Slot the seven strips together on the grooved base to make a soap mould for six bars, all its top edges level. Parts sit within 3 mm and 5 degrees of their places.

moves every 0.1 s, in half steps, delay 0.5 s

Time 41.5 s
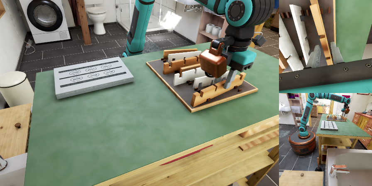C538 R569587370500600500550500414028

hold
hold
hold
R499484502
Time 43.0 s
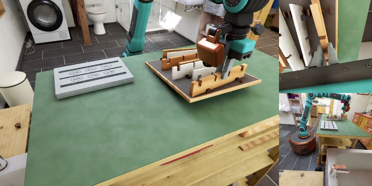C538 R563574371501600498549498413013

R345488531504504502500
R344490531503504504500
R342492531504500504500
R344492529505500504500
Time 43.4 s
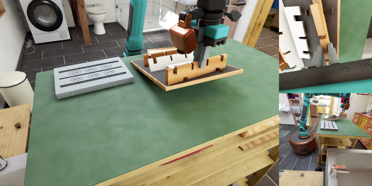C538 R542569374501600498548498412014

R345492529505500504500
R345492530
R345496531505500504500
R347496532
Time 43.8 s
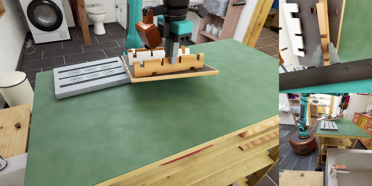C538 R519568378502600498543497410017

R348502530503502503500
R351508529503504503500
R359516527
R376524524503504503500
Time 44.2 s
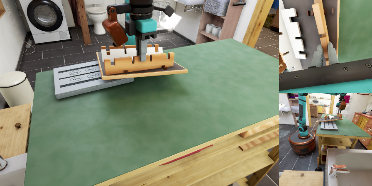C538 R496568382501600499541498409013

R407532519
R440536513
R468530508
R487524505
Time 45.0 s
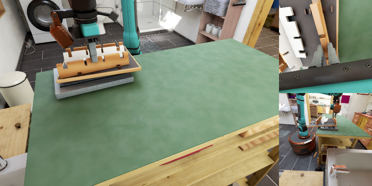C538 R459574389501600500538499408013

hold
E498500
E483501
E455504
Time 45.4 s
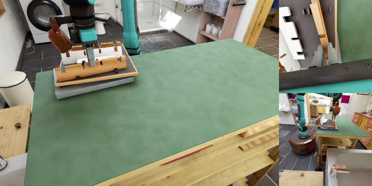C538 R458577389500600500538500408012

E419507
E386510
E363512
E355513
E363513
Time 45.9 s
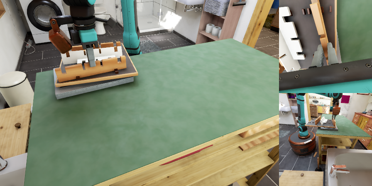C538 R458577389500600500538500408012

E386511
E422507
hold
hold
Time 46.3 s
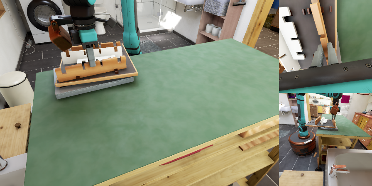C538 R458577389500600500538500408012

hold
hold
hold
hold
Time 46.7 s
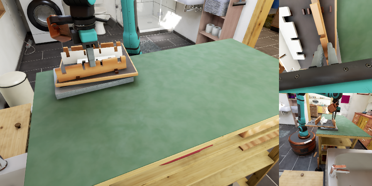C538 R458577389500600500538500408012

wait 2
R500498500
R501500498
R502500494
R506502492
R506502490
R507502488
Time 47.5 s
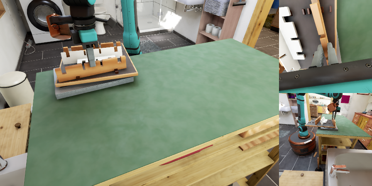C538 R458577389500600500538500408012

R505502487
R505502487
R505502487
R508502486
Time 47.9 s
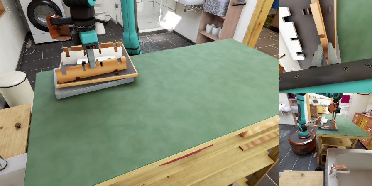C538 R458578388500600501539501408012

R508500486
R508500486
R508500486
R508500486
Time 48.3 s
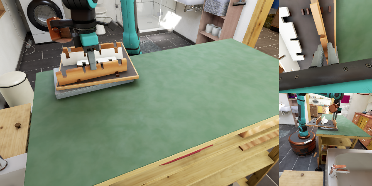C538 R459579386500600501539501408012

R508500486
R506500485
R507500483
R509500484
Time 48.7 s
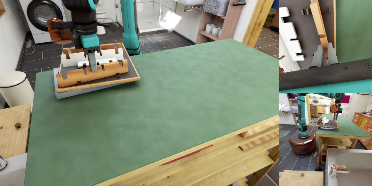C538 R460579384500600501539501408012

R509500484
R508500486
R508500486
R508500486
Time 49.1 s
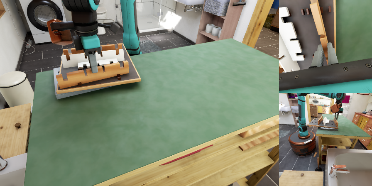C538 R461579382500600501539501408012

R509500484
R509500484
R509500484
R508500486
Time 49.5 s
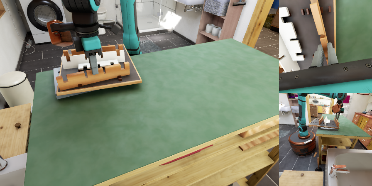C538 R462579379500600501539501408012

R508500486
R506500485
R506500485
R506500485
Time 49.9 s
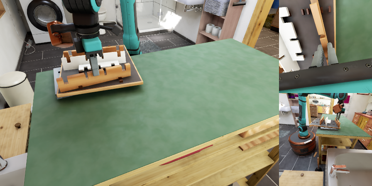C538 R463579377500600501539501408012

R508500486
R509500484
R509500484
R509500484
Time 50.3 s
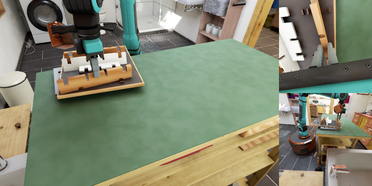C538 R464579375499600501539501408012

R508500486
R508500486
R508500486
R509500484
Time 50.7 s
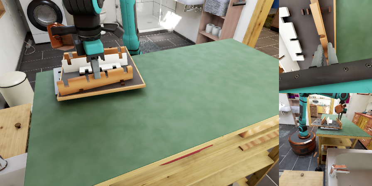C538 R465579372499600501539501408012

R509500484
R509500484
R506500485
R506500485
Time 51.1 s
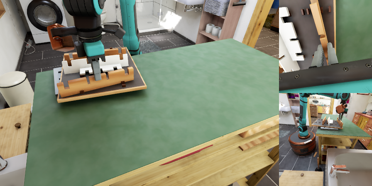C538 R466579370499600501539501408012

R506500485
R508500486
R508500486
R508500486
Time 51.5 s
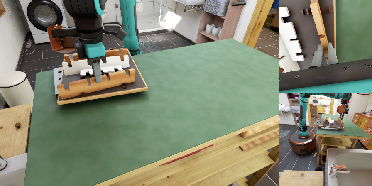C538 R467579368499600501539501408012

R508500486
R506500485
R506500485
R506500485
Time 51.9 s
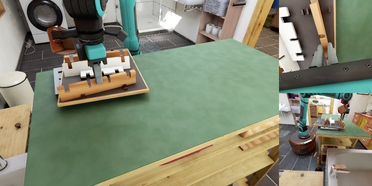C538 R468579365499600501539501408012

hold
hold
hold
R503500499
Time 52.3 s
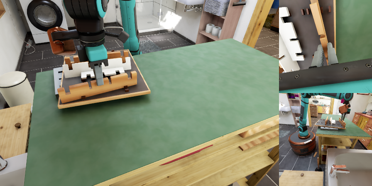C538 R469579363499600501539501408012

hold
R504500500
R508498501
R510498502
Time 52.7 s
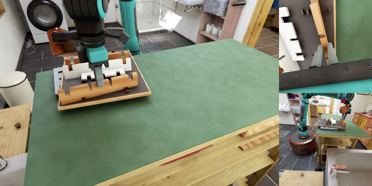C538 R469579362499600501539501408012

R514498504
R516498504
R517498505
R518498508
R518498508
R518496508
R517496505
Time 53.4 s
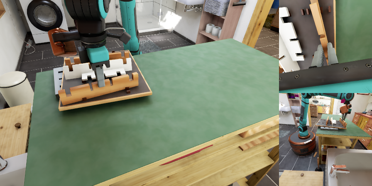C538 R470579362499600501539501408012

R517496505
R517496505
R519496506
R519496506
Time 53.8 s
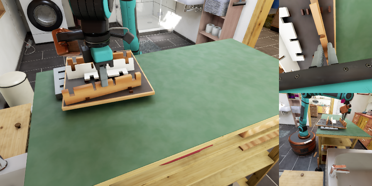C538 R473579362499600500540501408012

R519496506
R517496505
R517496507
R517496507
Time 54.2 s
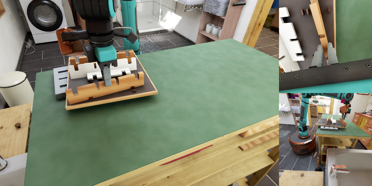C538 R475579363499600500539501408012

R517496507
R517496505
R517496505
R517496505
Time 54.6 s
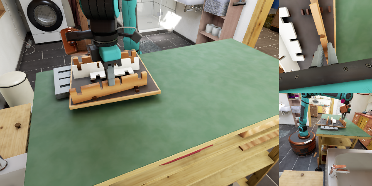C538 R478579363499600500540501408012

R518496508
R518496508
R518496508
R517496505
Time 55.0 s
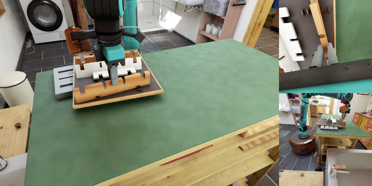C538 R480579364499600500540501408012

R517496505
R517496505
R517496505
R517496505
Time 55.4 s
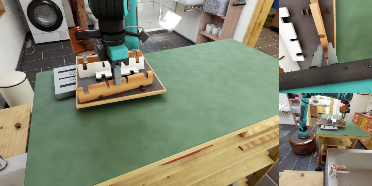C538 R483579365499600500539501408012

R517496505
R517496505
R517496507
R518496508
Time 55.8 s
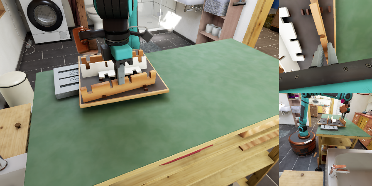C538 R486579365499600500540501408012

R518496508
R519496506
R517496505
R514496504
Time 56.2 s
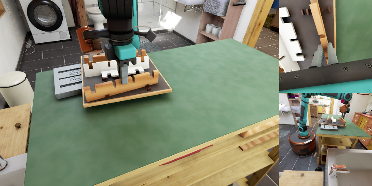C538 R488579366499600500539501408012

hold
hold
hold
R501496503
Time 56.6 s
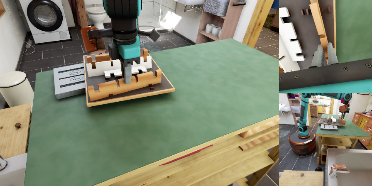C538 R490579366499600500539501408012

R503496503
R507496503
R513496505
R521496507499502502500
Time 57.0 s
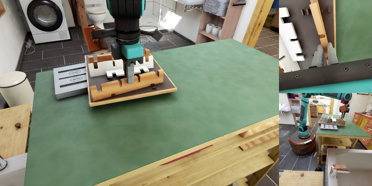C538 R492579367499600500540501408012

R527496509
R535496510498500506500
R540496512498500506500
R544496513497500507500
R546498513497498507500
R548498513497496508500
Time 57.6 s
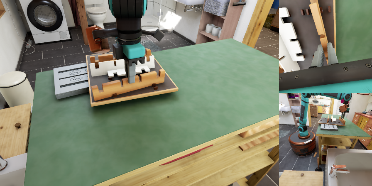C538 R494579367499600500539501408012

R548500514497496508500
R550500514498496506500
R548502515499496504500
R548502514499496504500
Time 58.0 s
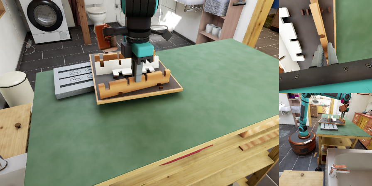C538 R499579368495600499540501409012

R546502514499496502500
R546502512499496502500
R544500512
R542500512498498499500
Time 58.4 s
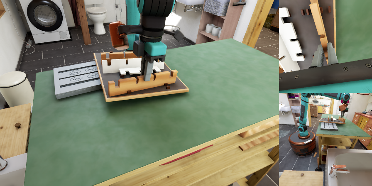C538 R507580370490599496543501410012

R542498512498498499500
R542498512500498500500
R542498513500498500500
R539498510
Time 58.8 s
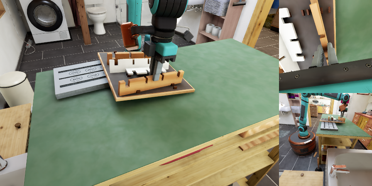C538 R514581372489599497546502411012

R539498510
R539498511498502499500
R537498510
R537498510499504497500
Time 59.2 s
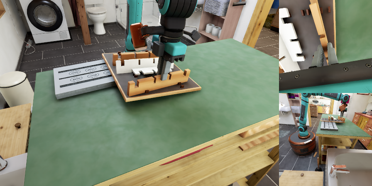C538 R520581373490599497549502413012

R537498510
R537498510
R537498511
R535498510
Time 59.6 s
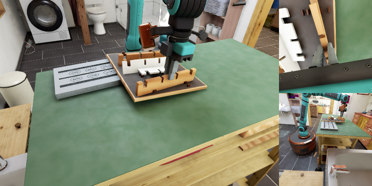C538 R526582375491600497550502413012

R537498511501502498500
R537498511
R535498510
R529498508
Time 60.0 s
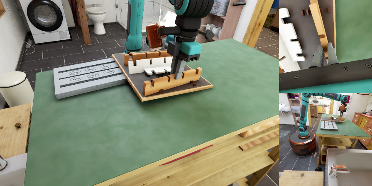C538 R532582376492600497549502413012

R525498508
R521496507500504500500
R518494508501504498500
R517496505502504496500
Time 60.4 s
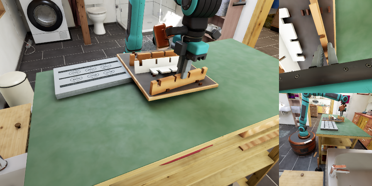C538 R538582377492600497550502413012

R512498503502504495500
R509500504503504493500
R507502503503504493500
R505502503504504491500
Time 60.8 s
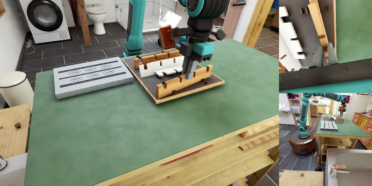C538 R542583378493600497550501413012

R506500501
R504500500504504493500
R504498500
R504498500503504495500
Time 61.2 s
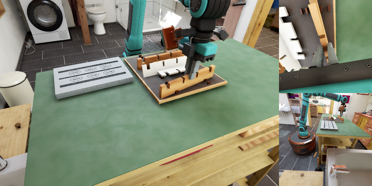C538 R544584378495600498550501413012

hold
hold
hold
hold
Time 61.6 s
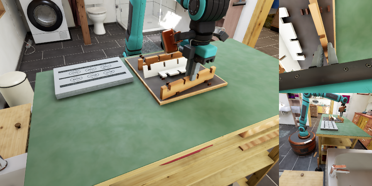C538 R545585378498600499550500413012

R507496499
R514496496
R523496492
R530496491
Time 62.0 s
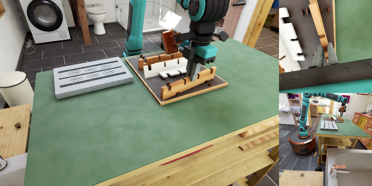C538 R545585378499600500550501413012

R535496487
R537496486501504498500
R540496486
R540496486
R542496486
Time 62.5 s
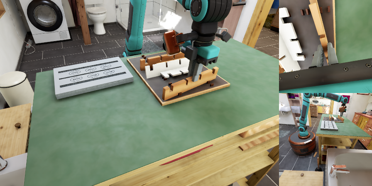C538 R548585377499600500549501413012

R539496487
R539496487
R539496487501504498500
R540496485
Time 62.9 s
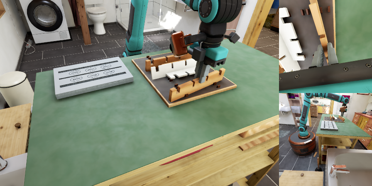C538 R553585375499600500549501413012

R540496485
R537496486
R533496489
R528496490499504497500
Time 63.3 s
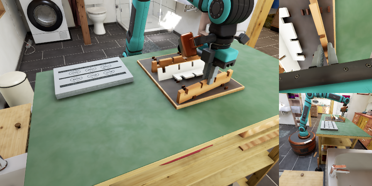C538 R559585373499600500549501413012

R522496493
R514496496
hold
hold
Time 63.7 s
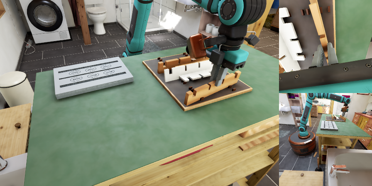C538 R565585370499600501548501412012

hold
R501494503500500500500
R499494502
R498492504502498501500
